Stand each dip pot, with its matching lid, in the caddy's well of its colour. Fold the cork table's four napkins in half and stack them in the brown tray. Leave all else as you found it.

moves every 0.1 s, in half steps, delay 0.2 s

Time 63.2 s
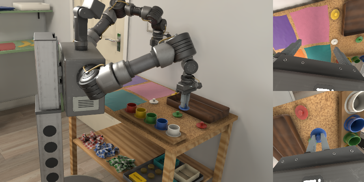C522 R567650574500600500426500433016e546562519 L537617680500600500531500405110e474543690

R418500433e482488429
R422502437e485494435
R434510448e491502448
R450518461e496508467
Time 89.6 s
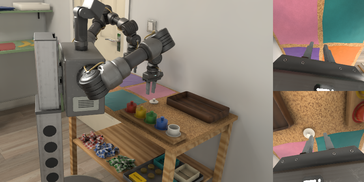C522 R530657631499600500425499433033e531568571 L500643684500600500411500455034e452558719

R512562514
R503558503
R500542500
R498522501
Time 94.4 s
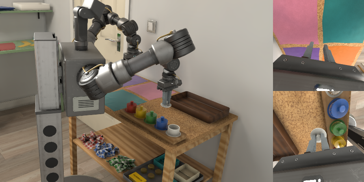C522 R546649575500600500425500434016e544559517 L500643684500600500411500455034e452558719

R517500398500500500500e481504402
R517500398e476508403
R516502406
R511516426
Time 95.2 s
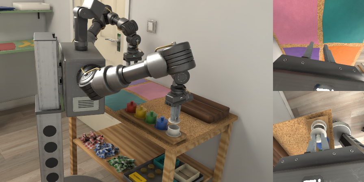C522 R552652538500600500425500434016e538564481 L500643683500600500411500455034e451558719

hold
hold
hold
R500504500
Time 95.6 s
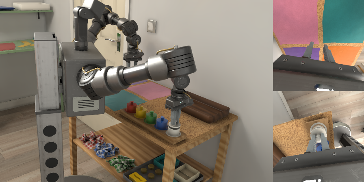C522 R552656537500600500425500434016e539566481 L500643684500600500411500455034e451558719

R500508500500498500500
R500512500
R500512500
R500512500
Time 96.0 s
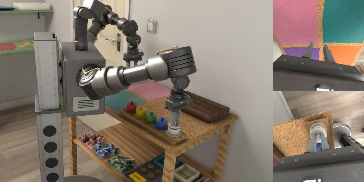C522 R552657537500600500425500433016e540567481 L500643684500600500411500455034e451558719

R500510500
R500506500
hold
hold
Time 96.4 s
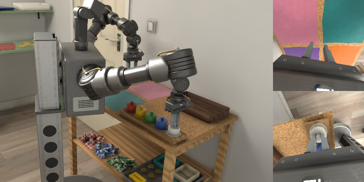C522 R552659537500600500425500433016e540568481 L500643684500600500411500455034e451558719

R500502500500500500527
hold
hold
hold
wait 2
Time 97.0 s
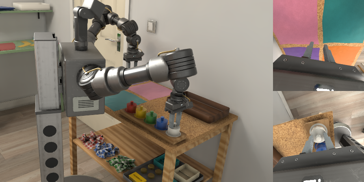C522 R552659537500600500425500433042e541569481 L500643684500600500411500455034e452558719

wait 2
R500486500
R498468501
R499448506500502500500
R499440514e484460508
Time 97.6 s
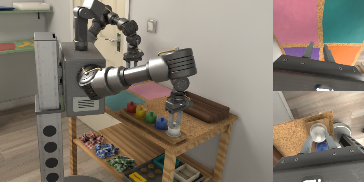C522 R552657537500600500425500433043e540568481 L500643684500600500411500455034e451558719

R501446533e490458526
R503460547
R503474547
R502484537
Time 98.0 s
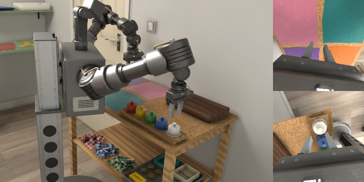C522 R552646542500600500425500434043e537561483 L500643684500600500411500455034e452558719

R501492520
hold
hold
hold
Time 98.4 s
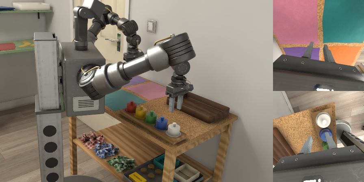C522 R553643548500600500425500434043e539558490 L500643684500600500411500455034e452558719

hold
B500500503
B500500513
B500500527
R500498503 B500500541
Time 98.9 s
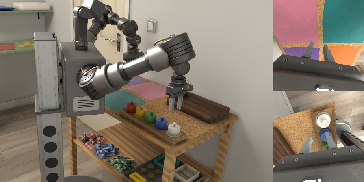C522 R553643548500600500425500434043e539558490 L499643684500600500411500455034e451558719

B500500552
L497500503 B500500562
R498500501 B500500570
L496500501 B500500574
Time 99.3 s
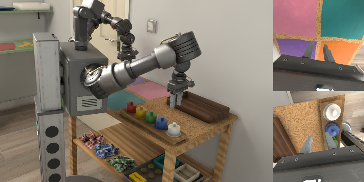C522 R555643562500600500433500426043e547558503 L487643691500600500416500446034e436558721

B500500575
R500500500 B500500575
B500500571
B500500564
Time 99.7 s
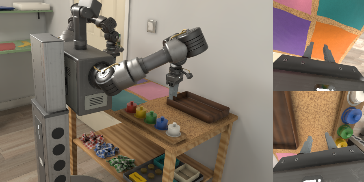C522 R555643591500600500450500413043e560558531 L460643702500600500430500429034e403558720

L502498499 B500500556
B500500544
B500500533
L504500499 B500500518
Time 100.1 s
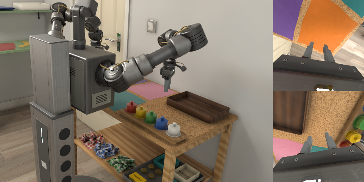C522 R549643615500600500468500405043e566558558 L435643707500600500445500417034e376558713

R502500496
hold
hold
hold
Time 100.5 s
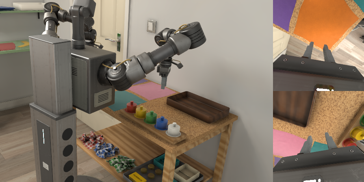C522 R546643623500600500474500403043e567558567 L427643707500600500450500413034e368558710

hold
R487504500500504500511 L509506490500502500521
R474512500500510500500 L522510476500506500500
R457520502500516500500 L536518459500508500500
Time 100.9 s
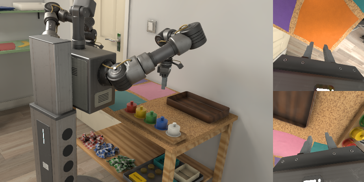C522 R546643623500600500474500404043e567558567 L428643707500600500450500413034e368558710

R444524502500520500500 L547524450500510500500
R430528504500524500500 L555530438500514500500
R423532504500526500500 L563532432500516500500e594494500
R419534502500528500500 L566534427499516498500e603496495
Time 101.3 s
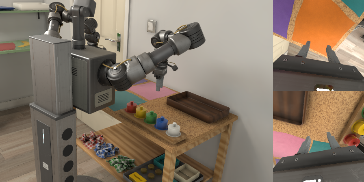C522 R539647623500600500464500407054e566559571 L434647700500600500446500416055e377557711

R417534504501530502500 L566534427499516498500
R416534502501530502500 L566534427499516498500
R417534504501528502500e464508572 L565534428499516498500
R422532503500528500500e459506573 L565534431500516500500
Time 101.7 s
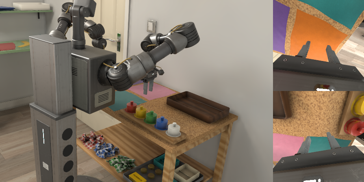C522 R522654624501600500446500416054e562560584 L447654685500600501436500423055e398557710

R426532502498526501500e455510571 L560532435500516500500
R442532502500522503500 L549532446499512498500
R457532502501518502500 L533532462499510498500
R473534502 L521536478
